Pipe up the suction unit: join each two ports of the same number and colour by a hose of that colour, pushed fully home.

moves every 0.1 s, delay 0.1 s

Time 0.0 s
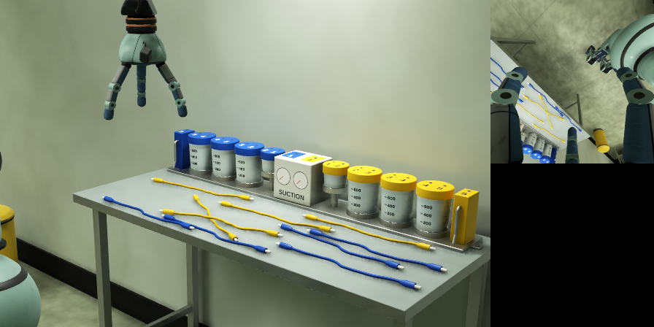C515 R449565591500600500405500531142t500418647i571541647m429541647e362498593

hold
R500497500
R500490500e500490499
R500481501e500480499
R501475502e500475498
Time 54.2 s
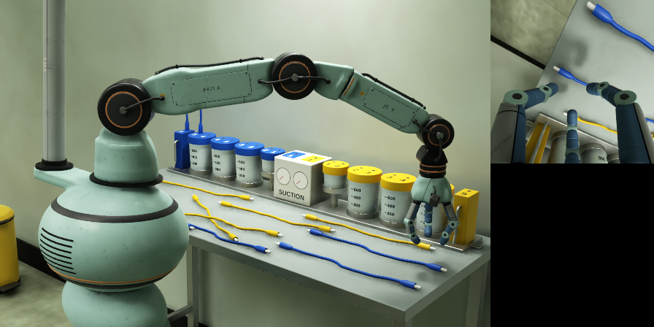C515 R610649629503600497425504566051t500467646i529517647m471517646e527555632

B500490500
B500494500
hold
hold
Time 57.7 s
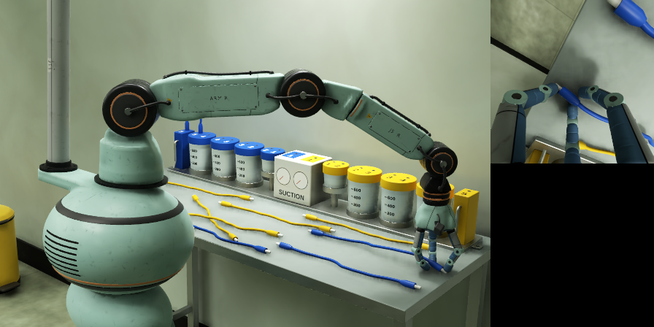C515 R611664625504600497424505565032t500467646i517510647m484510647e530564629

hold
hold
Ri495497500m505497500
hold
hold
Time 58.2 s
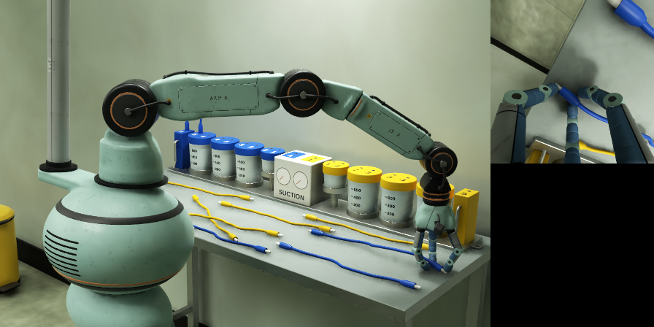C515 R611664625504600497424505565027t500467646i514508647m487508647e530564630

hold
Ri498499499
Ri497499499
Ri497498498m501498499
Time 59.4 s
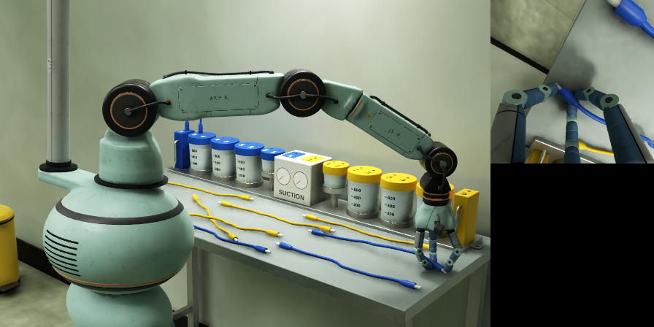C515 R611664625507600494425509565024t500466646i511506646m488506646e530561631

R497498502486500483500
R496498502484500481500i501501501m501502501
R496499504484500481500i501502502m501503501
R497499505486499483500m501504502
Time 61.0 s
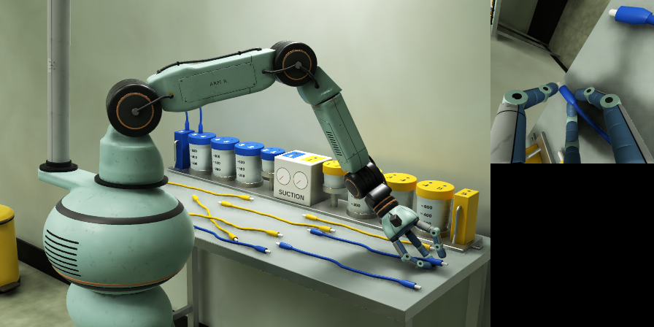C515 R610663627559564450451577542024t500467646i511507646m488507647e526550650

hold
R499499499508500493500t500510500
R499498498516501486500t500512500
R498497498519501484500t500512500
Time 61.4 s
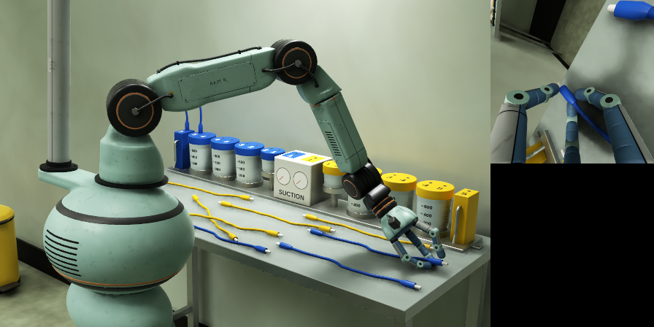C515 R610662626565563457460576550019t500474647i511507646m488507647e526548648

R498498498520500484500t500512500
R499496499520500484500t500503498i494496497m507496496
R499495500518500485500t500510493i481489487m520489487
R499497500512500490500t500518488i471483477m530483477
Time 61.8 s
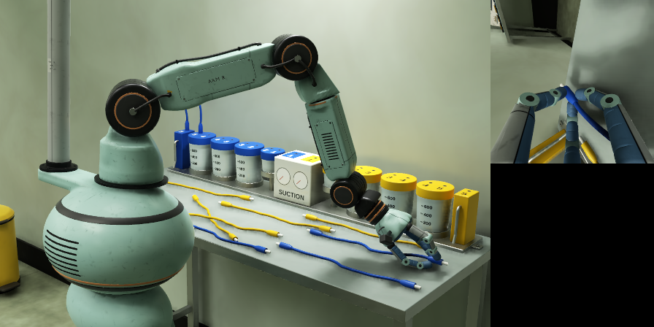C515 R610660626579555474477567571012t500481645i510505645m490505645e526546642

Rt500520488i471484476m530484476
Ri471486477m528486477
Ri472488478m528486478
R500498500i471488478
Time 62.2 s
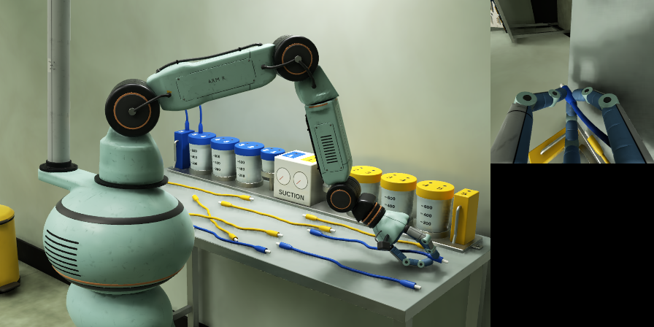C515 R610660626581553476479565573009t500482644i509503644m491504645e526546642

R500497500
R500494500t500519490
R500491500
R500488500
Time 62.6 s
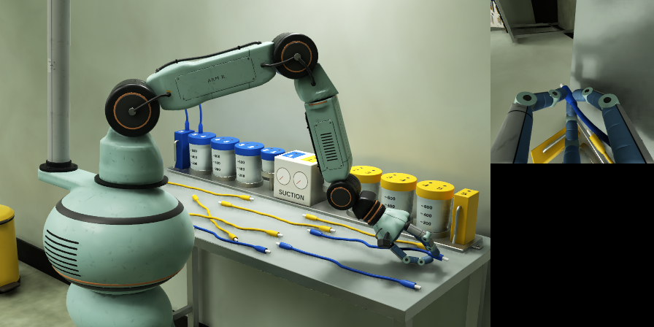C515 R610658626581553476479565573009t500482644i509504644m491504645e526544642

R500487500
R500491500
hold
hold
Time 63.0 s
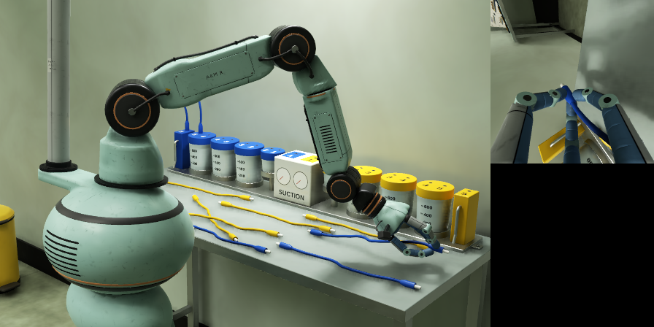C515 R610654626581553476479565573009t500482644i509504644m491504645e524541642

Ri471489477m529487477
R499500501
R493497508498500501500
R485494517495501502500
R476490527492503504500
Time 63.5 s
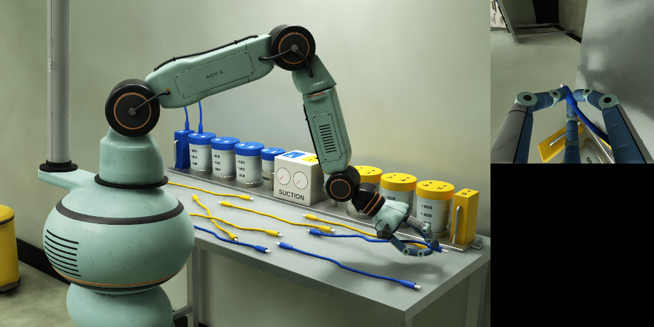C515 R608653629580554475479566572009t500483644i509504644m491505645e523539645

R469487534492504504500
R466485537496504503500
R466483537501505502500t500518490i470489477
R466482536507505501500
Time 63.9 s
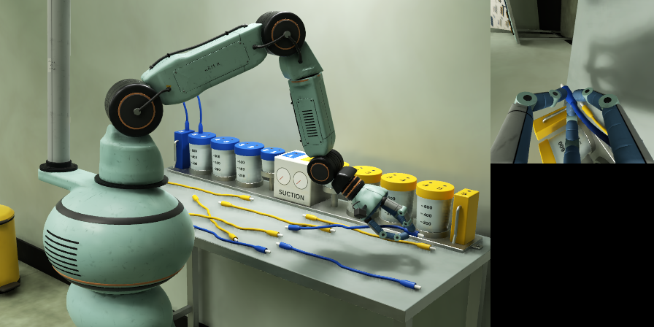C515 R594647643576555466479570568009t500483644i509504644m491505645e515530659

R466482536511506499500
R466482536512506499500
R466482536513506499500
R467482535513506499500
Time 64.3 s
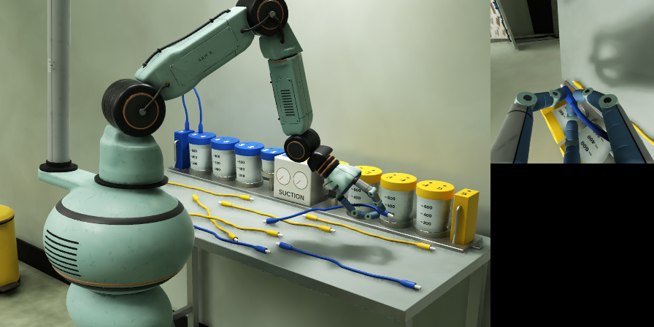C515 R580640659574559469486559579009t500483644i509504644m491505645e504519668

R467483535513505499500
R467483535513505499500t500517491i469489476
R466483535513505499500
R465483537512505499500
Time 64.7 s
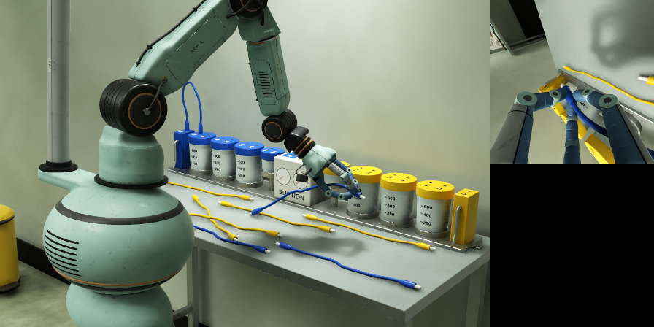C515 R565632675574563475494543590009t500483644i509504644m491505645e492510673

R466485537511505500500
R467486536510504501500
R466486535510504502500
R466487536510504502500
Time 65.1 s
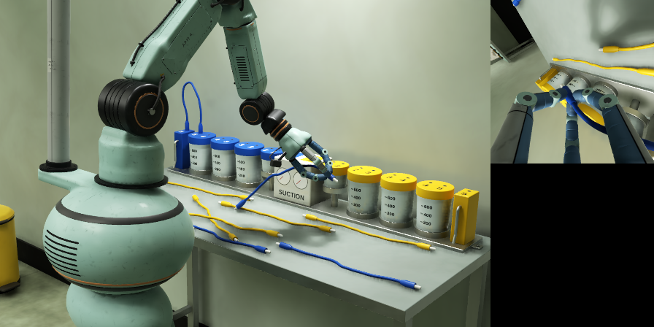C515 R550626691572566481500527596009t500483644i509504644m491505645e479504677

R466488536509503503500m530486476
R466488537508502503500
R466489536507502504500
R465491537507502505500
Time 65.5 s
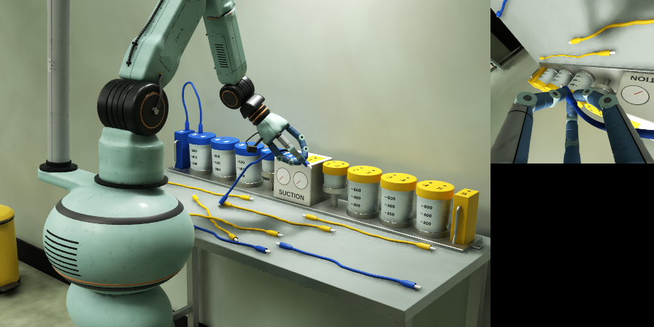C515 R535620708569571487504514599009t500483644i509504644m491505645e468500679

R466491537507501505500t500516492i468490475
R466491536506501505500
R466491536506501505500
R465492537506501505500
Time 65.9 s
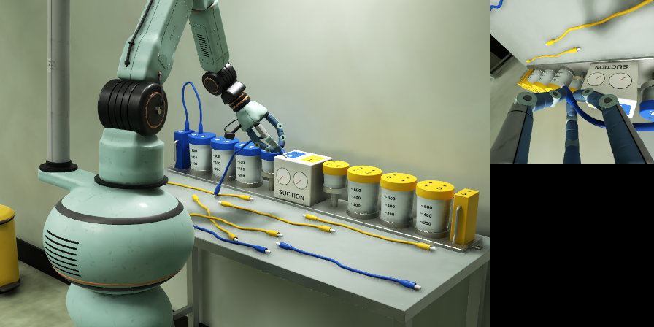C515 R519617724564577493505505600009t500482644i509505644m491505645e460498681

R466492537506501506500
R466492537506500506500
R467492535506500505500
R473493528505501504500
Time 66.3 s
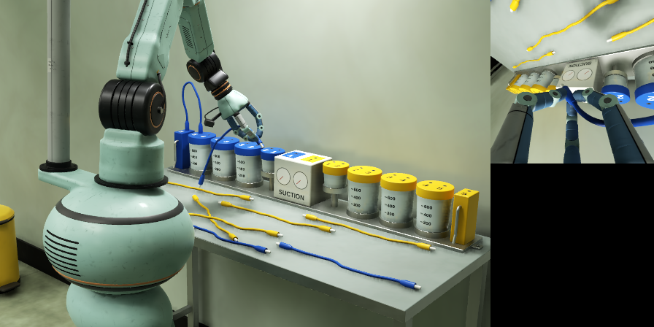C515 R504613741557582499506497600009t500482644i509505644m491505645e454498684

R481496520503501503500
R491498511502500502500
R497499504
hold
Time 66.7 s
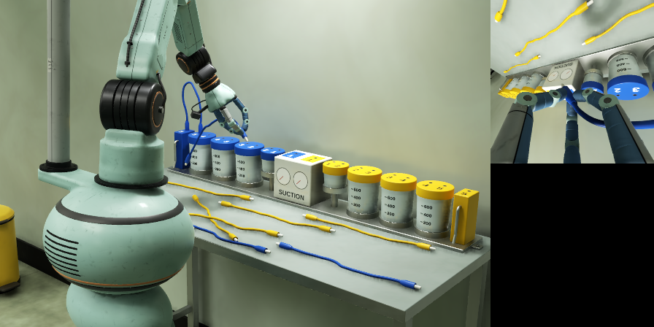C515 R496611748555584502508493599009t500482644i509505644m491505645e452498685

hold
hold
hold
Rt500515492i467490474m531486475
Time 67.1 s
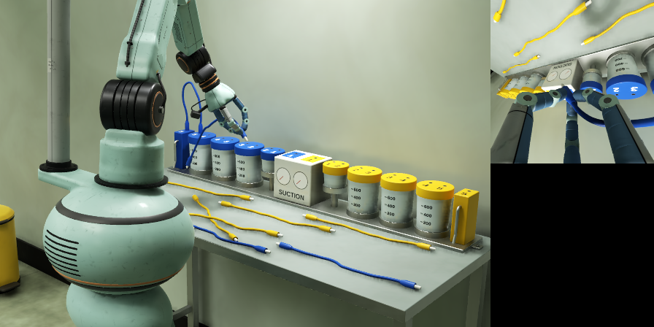C515 R496611748554584502507493599009t500482644i509505644m491505645e452498685

hold
hold
B500504500
B500508500
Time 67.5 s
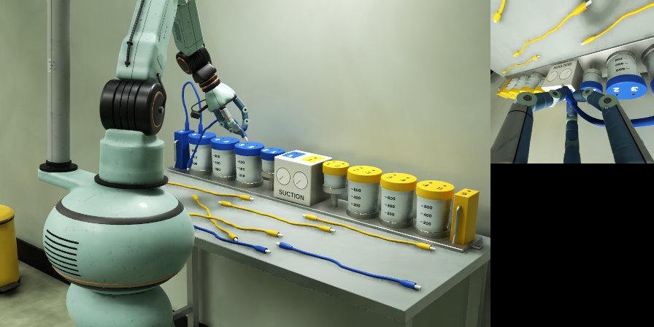C515 R496611748554584502507493599009t500482644i509505644m491505645e451498686

B500513500
B500518500
B500522500
B500526500
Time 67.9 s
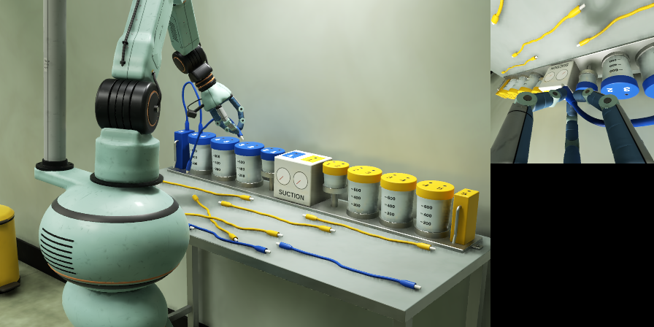C515 R492611753554584502507493599009t500482644i509505644m491505645e446498690

B500529500
B500532500
Rt501514493i467490473 B500534500
B500536500
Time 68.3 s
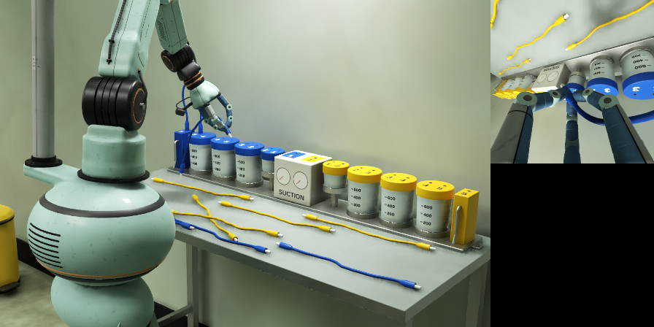C515 R482611761554584502507493599009t500482644i509505644m491505645e435498699

B500537499
B500537499
B500536500
B500534500
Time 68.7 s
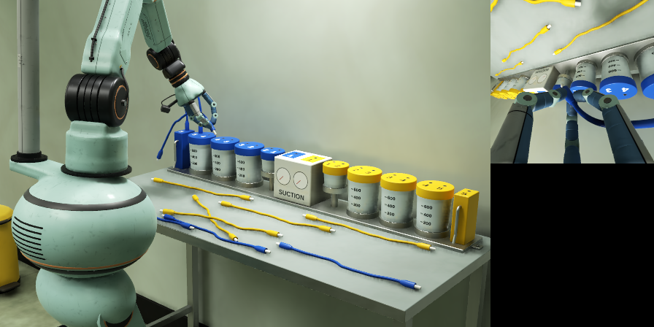C515 R469611772554584502508493599009t500482644i508505644m491505645e423498710

B500533500
B500532500
B500529500
B500526500
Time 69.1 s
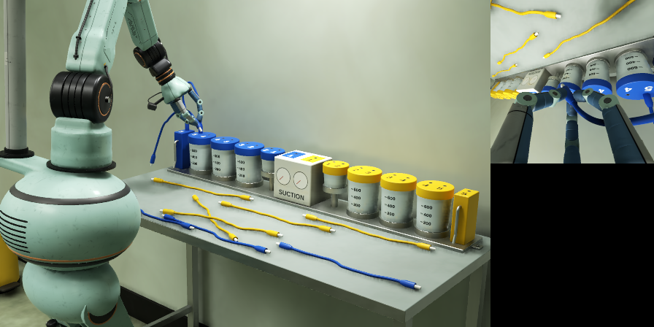C515 R459611781554584502507493599009t500482644i508505644m491505645e413498719

B500522500
B500517500
B500513500
B500508500
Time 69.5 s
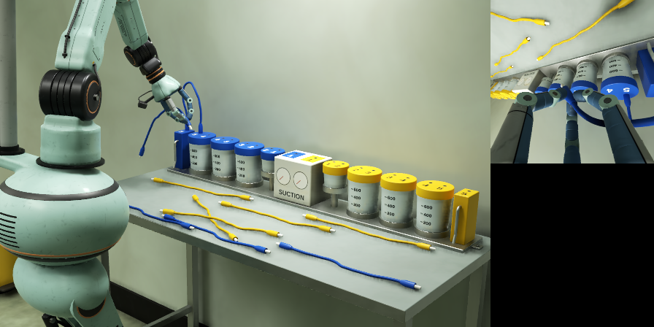C515 R452611787555584502508493599009t500482644i508505644m491505645e407498725

B500504500
hold
Ri466490472m531487474
hold
